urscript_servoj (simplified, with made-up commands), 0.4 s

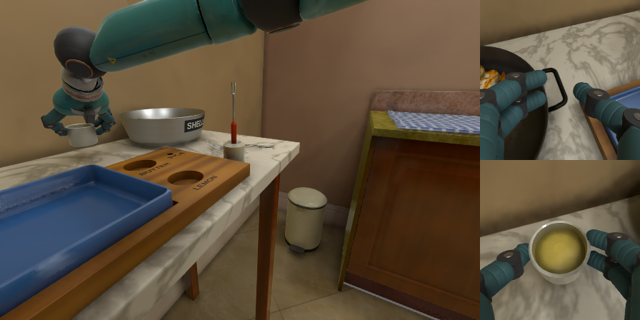R joints 92 37 -87 56 -128 41 -27, 783 -158 972, 79 0 -61, 1 -100 0, 49, tips 0 -34 145, 12 32 146, -12 32 146. L joints 58 63 -19 136 54 -97 148, 481 214 1118, 76 -10 -64, -12 -99 1, 25, tips 0 22 146, 12 -21 147, -12 -21 147. Torso joints 478. Base. Head -46 20. Camera 173 -67 1073, 65 -67 -34, -72 -70 0
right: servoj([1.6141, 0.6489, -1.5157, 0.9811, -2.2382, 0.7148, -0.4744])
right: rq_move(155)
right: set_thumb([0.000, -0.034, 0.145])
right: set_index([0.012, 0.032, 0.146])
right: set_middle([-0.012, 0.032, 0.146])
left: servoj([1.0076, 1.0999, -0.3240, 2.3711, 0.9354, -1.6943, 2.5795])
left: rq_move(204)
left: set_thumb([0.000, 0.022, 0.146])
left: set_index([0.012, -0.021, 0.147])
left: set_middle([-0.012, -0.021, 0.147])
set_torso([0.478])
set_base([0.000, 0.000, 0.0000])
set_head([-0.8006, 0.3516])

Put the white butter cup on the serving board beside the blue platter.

right: servoj([1.6018, 0.9768, -1.5249, 1.4543, -2.2118, 0.6143, -0.5738])
right: rq_move(184)
right: set_thumb([0.000, -0.023, 0.143])
right: set_index([0.012, 0.024, 0.145])
right: set_middle([-0.012, 0.023, 0.144])
left: servoj([1.0074, 1.1009, -0.3228, 2.3714, 0.9363, -1.6943, 2.5794])
left: rq_move(203)
set_base([0.000, 0.000, 0.0001])
